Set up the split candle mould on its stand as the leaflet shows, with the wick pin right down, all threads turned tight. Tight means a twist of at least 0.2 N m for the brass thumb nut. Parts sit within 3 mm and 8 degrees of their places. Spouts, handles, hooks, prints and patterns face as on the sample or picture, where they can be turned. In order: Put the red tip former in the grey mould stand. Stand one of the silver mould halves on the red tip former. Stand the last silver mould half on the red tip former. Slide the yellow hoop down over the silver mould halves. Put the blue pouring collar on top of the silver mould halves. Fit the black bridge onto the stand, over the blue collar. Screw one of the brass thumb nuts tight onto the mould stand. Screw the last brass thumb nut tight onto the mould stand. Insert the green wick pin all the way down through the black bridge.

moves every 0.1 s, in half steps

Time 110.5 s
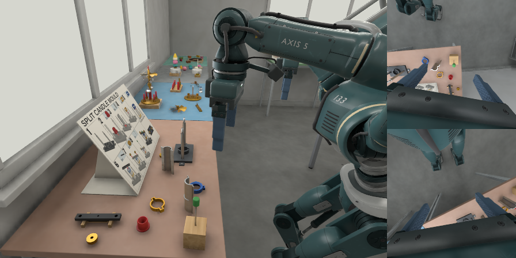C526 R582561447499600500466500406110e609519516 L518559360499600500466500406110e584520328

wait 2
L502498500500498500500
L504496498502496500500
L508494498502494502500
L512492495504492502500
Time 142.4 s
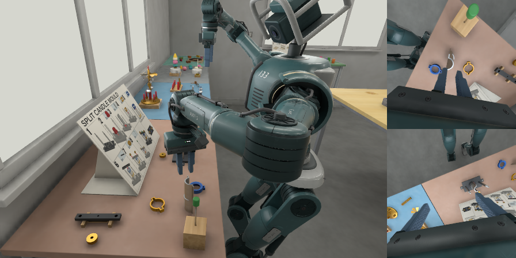C526 R517545502500600500483500401110e554516561 L495605387500600501405501468022e530543322

L500520492
L498510498
hold
hold
hold
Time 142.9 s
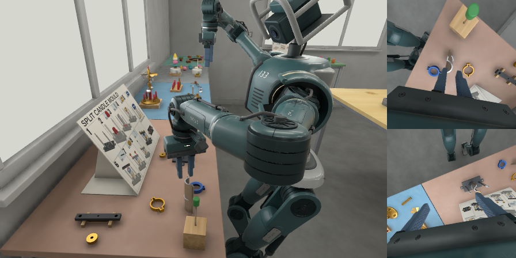C526 R517545502500600500483500401110e554516561 L495607387500600501405501468022e531544321

L502510498500498500500
L502524498
L502538498498498500500
L502546500
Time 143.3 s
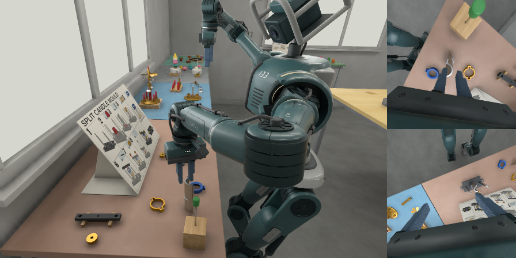C526 R517545502500600500483500401110e554516561 L495613386500600500406500466022e531546321

L500540500
L500528500
L500514500
L500506500
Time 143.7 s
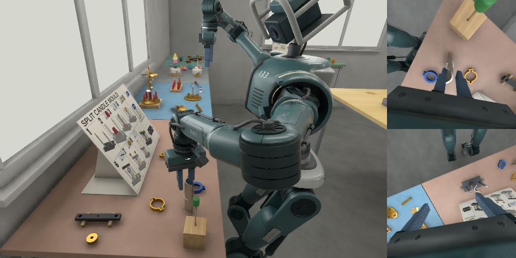C526 R517545502500600500483500401110e554516561 L495618386500600500406500466022e529547322

hold
L500500500500500500478
hold
hold
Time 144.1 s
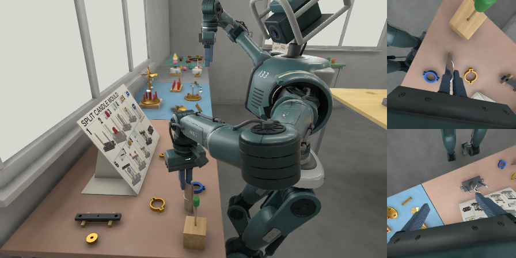C526 R517545502500600500483500401110e554516561 L495618386500600500406500466007e529547322

hold
hold
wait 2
L500492500
L500480500
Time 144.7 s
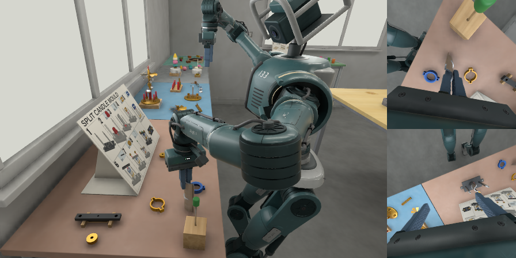C526 R516545502500600500483500401110e554516561 L495617386500600500406500466006e529547322

L500464500e508488496
L500456500e506484500
L500460500
L500472500
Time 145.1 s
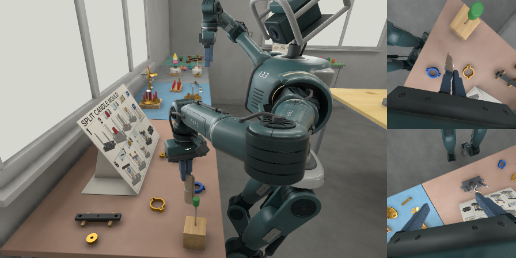C526 R517545502500600500483500401110e554516561 L495609386500600500406500466006e531545321

L500486500
hold
hold
L500490500
L498478504
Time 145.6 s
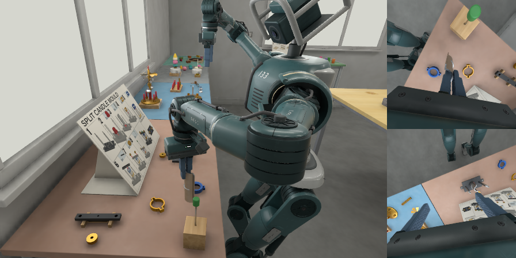C526 R516545502500600500483500401110e554516561 L495607386500600500406500466006e531544321

L497462518500496500500
L496450538500492500500
L496448568500482500500
L494452593500472500500
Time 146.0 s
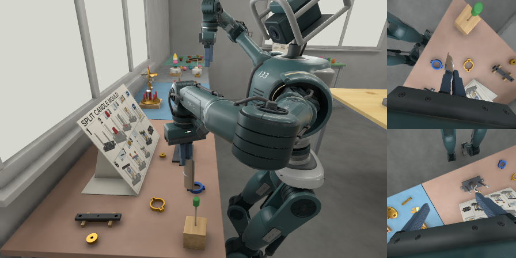C526 R517545502500600500483500401110e554516561 L495598394500600500408500460006e525539326

L493454609500462500500e421436583
L491452613500454500500e427434593
L491448613500450500500e438438598
L491446613502448502500e450444599
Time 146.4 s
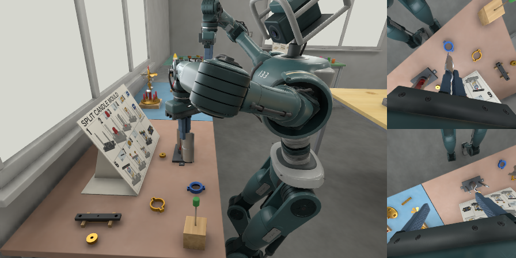C526 R517545502500600500483500401110e554516561 L493588417501600499425500434006e510526345

L491444611502446502500e462446600
L491444609500446500500e472448604
L489446611500446500500e478454607
L489454611500450502500e484462607
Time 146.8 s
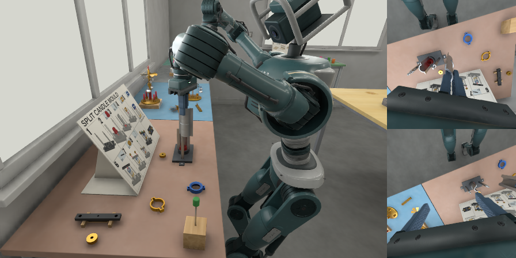C526 R517545502500600500483500401110e554516561 L491577440501600499455500411006e503515367

L490478603502458502500e488476599
L491508591502464500500e489492589
L492552571502468500500e484512571
L493586551500474502500e479528555
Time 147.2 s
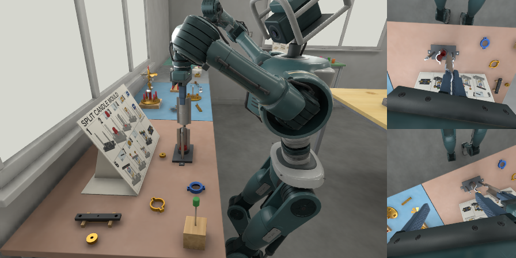C526 R517545502500600500483500401110e554516561 L490578459501600500481500402006e501513386

L496606530500484502500e476540539
L499608516e478544527
L500594506e483538517
L500572502
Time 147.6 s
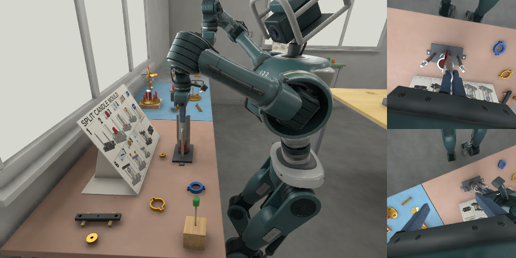C526 R516545502500600500483500401110e554516561 L489599464500600500488500401006e497521393

L500548500
L500530498
L500514500
hold
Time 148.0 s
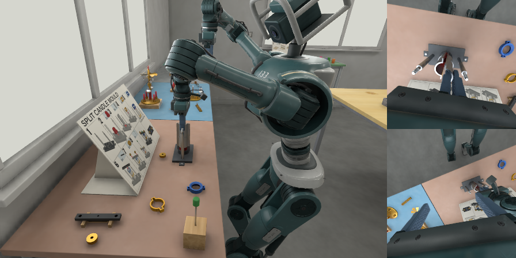C526 R516545502500600500483500401110e554516561 L489606464500600500488500401006e495525394

hold
hold
L500504502
L500510506
L500514506502500500500
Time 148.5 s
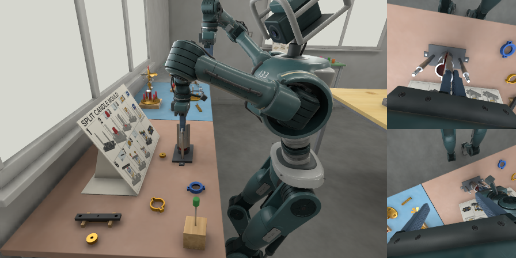C526 R517545502500600500483500401110e554516561 L489608465500600500488500401006e495525395

L498512504
L498510502
L500508502
hold
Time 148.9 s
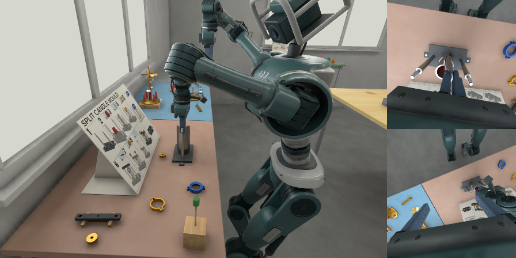C526 R516545502500600500483500401110e554516561 L489610465500600501488501401006e495527395

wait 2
L500500500
L500502500
L500506500
L500508500
L500512500
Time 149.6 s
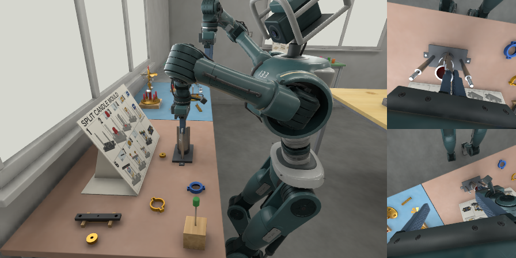C526 R517545502500600500483500401110e554516561 L489611465500600501488501401006e494527396

L500514500500502500500
L500514500
L500512500
L500508500
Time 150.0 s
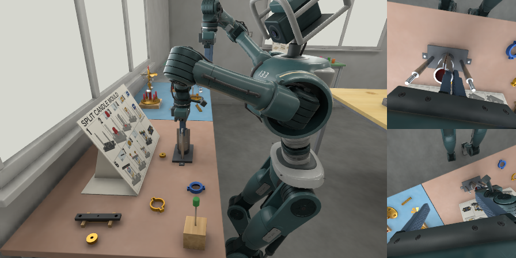C526 R516545502500600500483500401110e554516561 L489614465500600501487501401006e494529396

hold
hold
L500500500500500500512
hold
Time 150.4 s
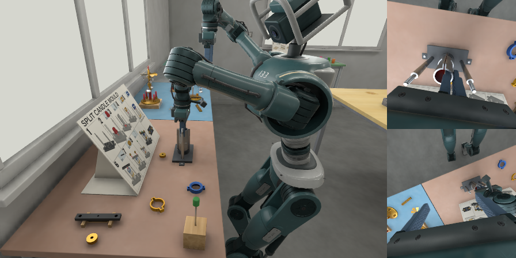C526 R517545502500600500483500401110e554516561 L489614465500600501487501401011e494529396

hold
hold
L500500500500502500500
L500500500500514500500
L500498500500524500500e500500500
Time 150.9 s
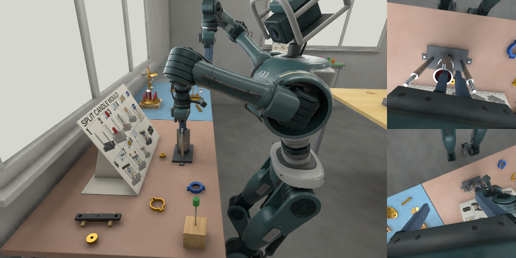C526 R517545502500600500483500401110e554516561 L489614465500600501483501401018e494529396

L500490500500520500500
L500478500
L500456498
L500438494
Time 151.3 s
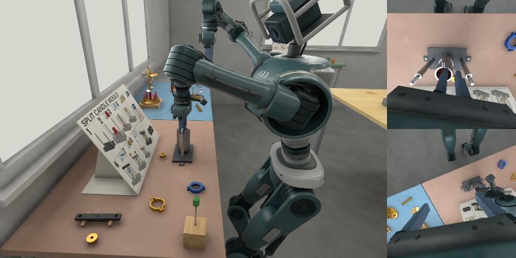C526 R516545502500600500483500401110e554516561 L489609465500600501475501403018e494527395

L497428482500494500500e514460473
L492432464500486500500e516460459
L484454433500476500500e514470433
L478484407500468498540e513486415
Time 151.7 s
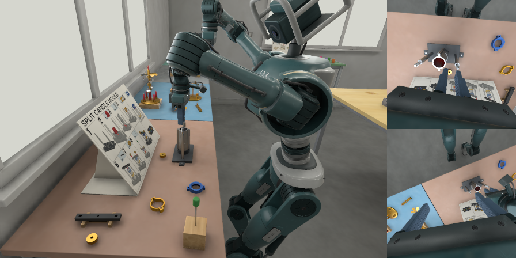C526 R517545502500600500483500401110e554515561 L488596458500600501484501401018e497520386

L475512389498462498540e516496405
L473530385498456500540e518506405
L473538385498450500540e520514407
L475542385500448500540e525518412
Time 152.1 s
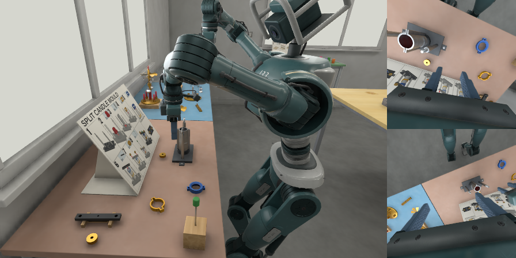C526 R517545502500600500483500401110e554516561 L482601435500600501515501401049e501521366

L475546387500450500535e527530412
L475548389498452500500e527552408
L475552391498456500500e529570410
L475556391498462500500e535572416
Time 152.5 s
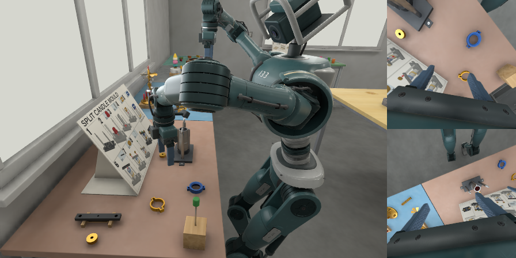C526 R517545502500600500483500401110e554516561 L476611411500600501548501412084e506531347

L476562397498474500500e538564428
L478566407500484500500
L484566431
L489562457e511540481
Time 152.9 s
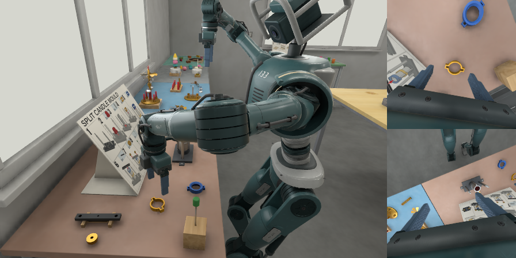C526 R517545502500600500483500401110e554516561 L472624392500600501559500419084e513542335

L495548478e500534496
L498532492e498518500
L500514498e496508504
hold
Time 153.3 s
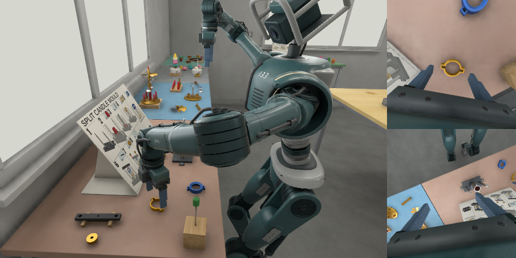C526 R516545502500600500483500401110e554516561 L471632389500600500559500419084e513547334

hold
hold
L500508500500498500500
L500516498
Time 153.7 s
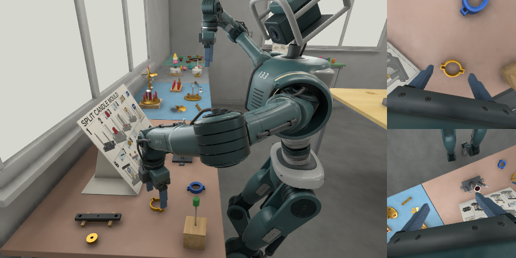C526 R517545502500600500483500401110e554516561 L471633389500600500560500420084e513547334

L500530496
L502536496
L502534498
L500524500
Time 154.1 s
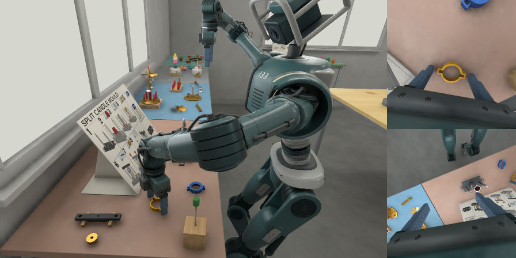C526 R517545502500600500483500401110e554516561 L472639389500600500560500420084e512550335

hold
L500504500
hold
L500500500500498500474
hold
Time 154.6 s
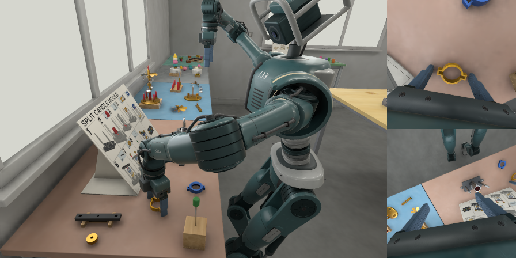C526 R517545502500600500483500401110e554516561 L471640389500600500560500420081e511550336

hold
hold
hold
hold
L500496500
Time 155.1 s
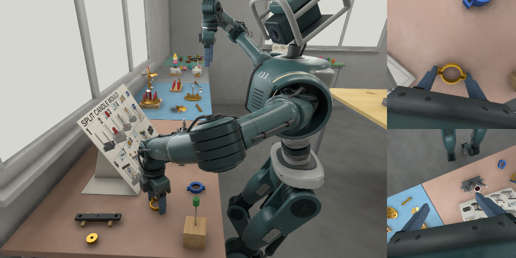C526 R517545502500600500483500401110e554516561 L471640389500600500560500420064e511550336

L500488500
L500474500
L500458500
L500456500
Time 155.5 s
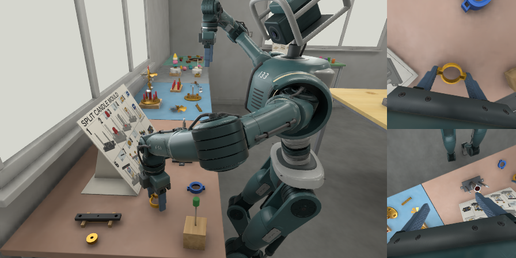C526 R516545502500600500483500401110e554516561 L471635389500600500560500420064e513549334

L500466500
L500480500
hold
L500498500
